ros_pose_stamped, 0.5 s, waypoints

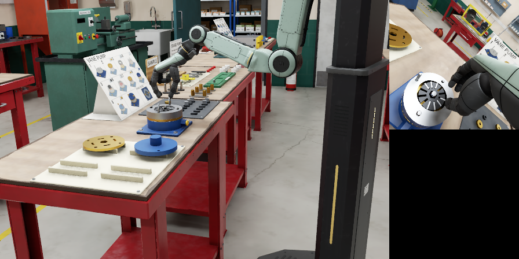R 568 137 131, 7 3 -100, 87 48 8, 26, tips 19 33 148, 31 78 150, 8 78 150, -13 48 78. Base. Camera -507 1352 490, 58 -76 -30, -80 -60 -2
pose: {position: {x: 0.5684, y: 0.1374, z: 0.1307}, orientation: {x: 0.510, y: 0.859, z: 0.034, w: 0.023}}
gripper: {position: 0.0261}
thumb: {thumb_x: 0.0194, thumb_y: 0.0332, thumb_z: 0.1484}
index: {index_x: 0.0306, index_y: 0.0784, index_z: 0.1500}
middle: {middle_x: 0.0078, middle_y: 0.0783, middle_z: 0.1499}
ring: {ring_x: -0.0134, ring_y: 0.0481, ring_z: 0.0776}
base: {forward: 0.0000, left: 0.0000, turn_left: 0.000}

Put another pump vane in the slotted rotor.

pose: {position: {x: 0.5999, y: 0.0622, z: 0.1468}, orientation: {x: 0.697, y: 0.716, z: 0.026, w: 0.023}}
thumb: {thumb_x: 0.0194, thumb_y: 0.0327, thumb_z: 0.1484}
index: {index_x: 0.0305, index_y: 0.0786, index_z: 0.1500}
middle: {middle_x: 0.0078, middle_y: 0.0785, middle_z: 0.1499}
ring: {ring_x: -0.0134, ring_y: 0.0481, ring_z: 0.0790}
